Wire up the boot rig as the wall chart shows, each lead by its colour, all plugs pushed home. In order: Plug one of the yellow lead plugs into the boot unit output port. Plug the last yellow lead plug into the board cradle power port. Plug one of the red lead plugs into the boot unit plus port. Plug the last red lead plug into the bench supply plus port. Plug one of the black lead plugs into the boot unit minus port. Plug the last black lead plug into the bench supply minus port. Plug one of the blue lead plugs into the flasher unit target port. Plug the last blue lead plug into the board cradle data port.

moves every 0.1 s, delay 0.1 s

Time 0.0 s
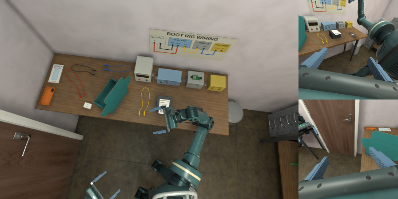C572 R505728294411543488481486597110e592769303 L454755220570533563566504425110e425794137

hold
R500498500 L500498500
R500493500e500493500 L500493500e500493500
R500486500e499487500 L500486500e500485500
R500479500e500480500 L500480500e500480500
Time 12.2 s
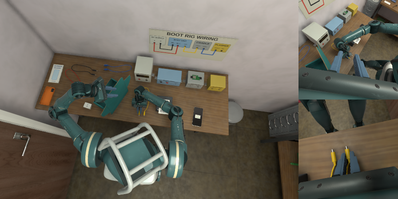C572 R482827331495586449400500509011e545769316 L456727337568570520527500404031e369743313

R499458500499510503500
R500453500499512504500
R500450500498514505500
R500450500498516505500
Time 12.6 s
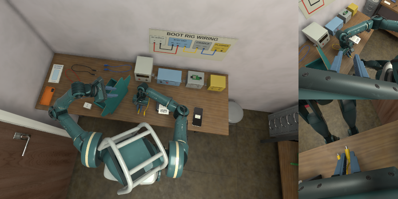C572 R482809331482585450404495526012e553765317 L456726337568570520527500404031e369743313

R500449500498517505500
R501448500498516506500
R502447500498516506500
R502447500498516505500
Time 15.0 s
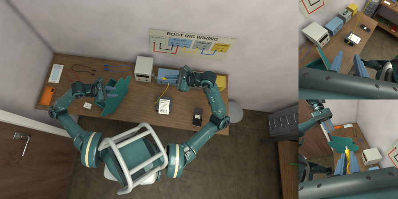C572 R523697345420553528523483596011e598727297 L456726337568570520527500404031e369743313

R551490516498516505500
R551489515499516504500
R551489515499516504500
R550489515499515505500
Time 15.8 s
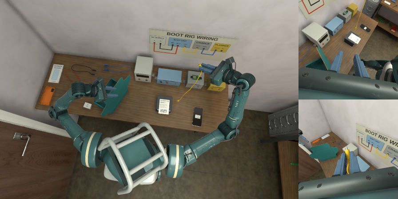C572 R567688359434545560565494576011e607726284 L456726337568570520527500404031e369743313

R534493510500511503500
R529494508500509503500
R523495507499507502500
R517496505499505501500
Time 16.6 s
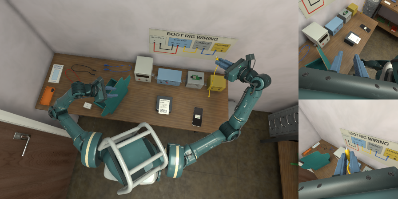C572 R585684364444542571578499562011e607722282 L456726337568571520527500404031e369743313

hold
hold
hold
hold
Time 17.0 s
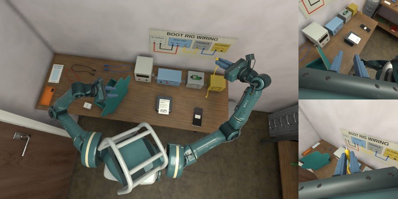C572 R585684364444542571578499562011e607723282 L456726337568570520527500404031e369743313

hold
R509502501500502500500
R519504501500503500500
R528506502500504500500
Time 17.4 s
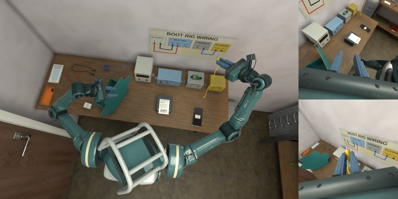C572 R588684364445542572579499561011e607723282 L456726337568570520527500404031e369743313

R533508502500506500500
R534513502499507500500
R533518502499508500500
R527524502500508500500
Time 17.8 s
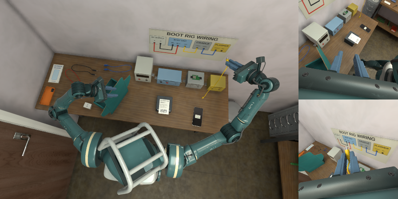C572 R601689365451542576584500554011e609723280 L456726337568570520527500404031e369743313

R519529502500507500500
R511529501500506500500
R505527500500505500500
R501530500498504499500
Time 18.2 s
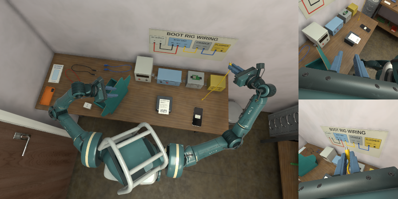C572 R609701366459542581589500545011e612730273 L456726337568571520527500404031e369743313

R499536501495504499500
R494545502494506499500
R489551503493507499500
R483552504492507499500
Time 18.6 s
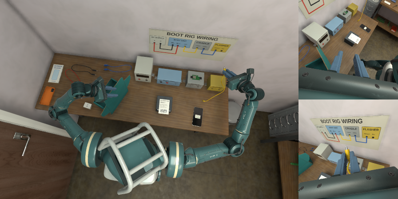C572 R607719367466548581593501538011e615735263 L456726337568571520527500404031e369743313

R478551506492507499500
R474549507492507498500
R471547507492507498500
R470546507493507499500
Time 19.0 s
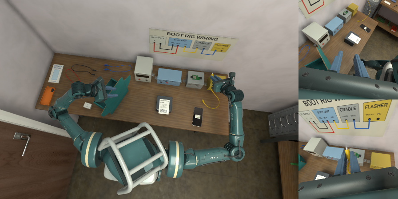C572 R597741369476558578596503527011e616738257 L456726337568571520527500404031e369743313

R470547507493507499500
R470547507492508499500
R470546507492508499500e495509520
R469546507493507499500
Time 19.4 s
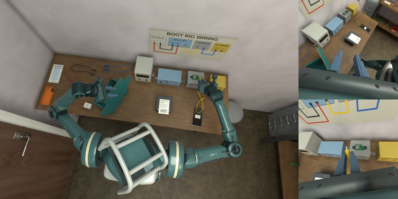C572 R583761372485567573599505516011e615742261 L456726337568571520527500404031e369743313

R469546507493507498500
R470547507493507498500
R470546507493507499500
R470547506492507499500
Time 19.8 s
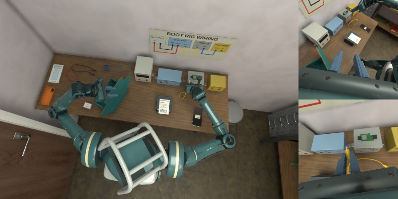C572 R568784375495575565600504504011e610751275 L456726337568571520527500404031e369742313

R473547506492508499500
R476547505493508499500
R481545504493507498500
R487542503494505499500
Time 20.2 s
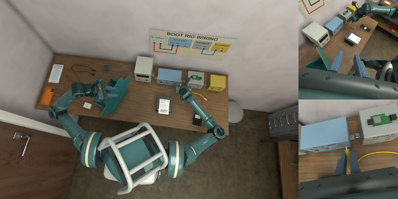C572 R559801377502581558600502494011e603758283 L456726337568571520527500404031e369742313

R492537503495504499500
R497530502496504499500
R499524501497503499500
R500513500
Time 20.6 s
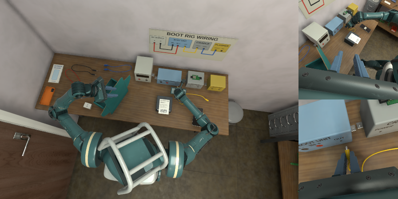C572 R556816379507586551599500487011e596765289 L456726337568571520527500404031e369742313

R500504500
R500500500
hold
hold
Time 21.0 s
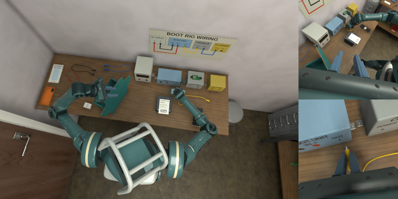C572 R556819379507586551599499487011e595767289 L456726337568570520527500404031e369742313

hold
hold
hold
hold
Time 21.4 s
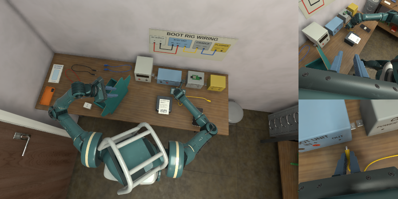C572 R555819379507586551599499487011e595767289 L456726337568570520527500404031e369742313

hold
hold
hold
hold
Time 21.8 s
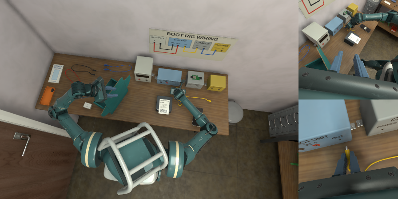C572 R555819379507586551599499487011e595767289 L456726337568570520527500404031e369742313

hold
hold
hold
hold
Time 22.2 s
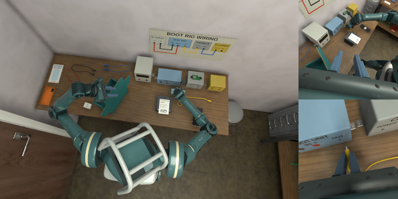C572 R556819379507586551599499487011e595767289 L456726337568570520527500404031e369742313

hold
hold
hold
hold
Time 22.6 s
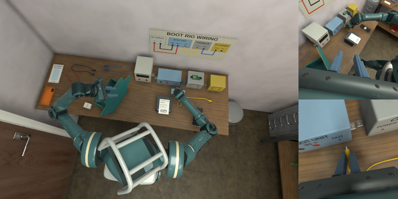C572 R556819379507586551599499487011e595767289 L456726337568570520527500404031e369742313

hold
hold
hold
hold
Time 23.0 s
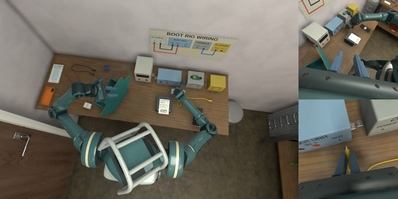C572 R556819379507586551599499487011e595767289 L456726337568570520527500404031e369742313

hold
hold
hold
hold
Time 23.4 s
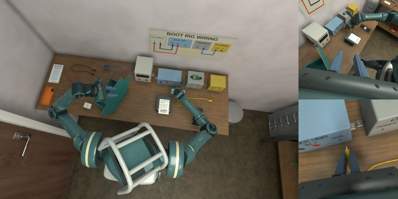C572 R555819379507586551599499487011e595767289 L456726337568570520527500404031e369742313

hold
hold
hold
hold
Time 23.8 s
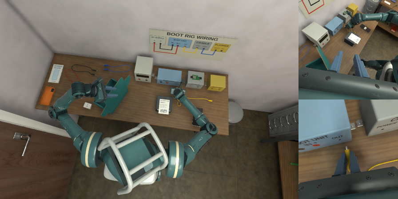C572 R555819379507586551599499487011e595767289 L456726337568570520527500404031e369742313

hold
hold
R498500502493501502500
R496499503486501503500
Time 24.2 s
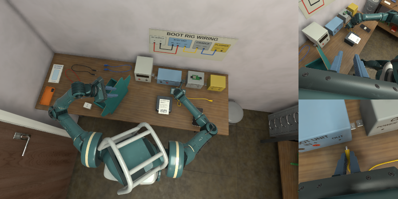C572 R556819379507586550599499487011e595767289 L456726337568570520527500404031e369742313

R494498504484500503500
R495499503484500503500
R495499504485500503500
R496498505487500502500
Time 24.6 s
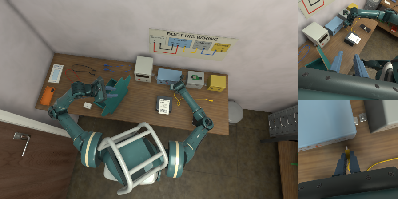C572 R554818380504596528599500486011e589765298 L456726337568571520527500404031e369742313

R497498506492500501500
R499499508
R500499507
R500500506
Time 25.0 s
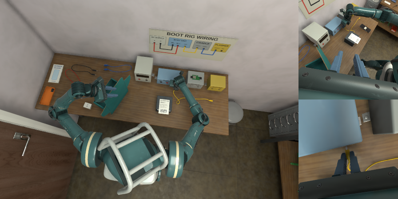C572 R552818384502598518599500486011e582762305 L456726337568571520527500404031e369742313

R501500506
R501500506
hold
hold
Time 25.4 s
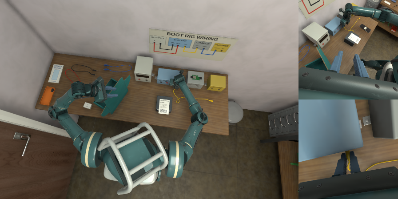C572 R553818385503598518599500486011e581762306 L456726337568570520527500404031e369742313

hold
hold
hold
R500500505
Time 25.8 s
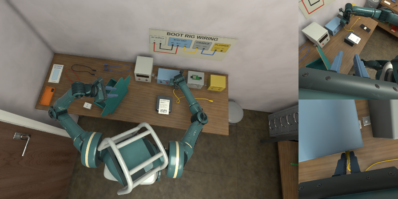C572 R553818385503598518599500486011e581762306 L456726337568570520527500404031e369742313

R501499508500501501500
R501500510
R502500511
hold
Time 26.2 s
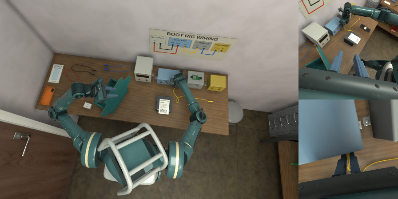C572 R553818386502599515599500485011e579761308 L456726336568570520527500404031e369742312

hold
R501499504503500499500
R500499500
R499498497
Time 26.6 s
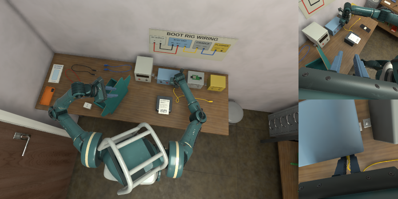C572 R553818387503599517599500485011e579761308 L456726337568571520527500404031e369742312

R499498495
hold
R499499495
hold
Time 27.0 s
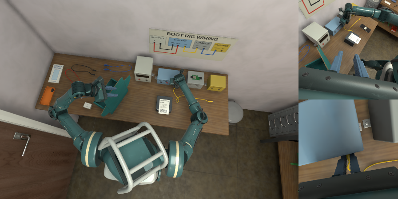C572 R553818387503598519599500485011e580762307 L456727337568571519527500404031e369742313

hold
R500499499500500500500
hold
hold
R500499499
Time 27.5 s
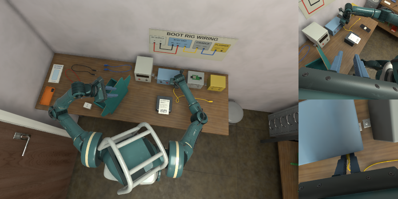C572 R553818387503598520599500485011e580762306 L456726337568570520527500404031e369742313

R500500500500500500500
hold
hold
hold
R500500500500500500514
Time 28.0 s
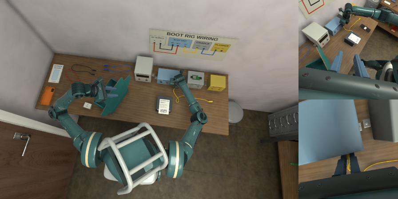C572 R553818387503598520599500485011e580762307 L456726337568570520527500404031e369742312

hold
hold
hold
hold
R499490495499502500500
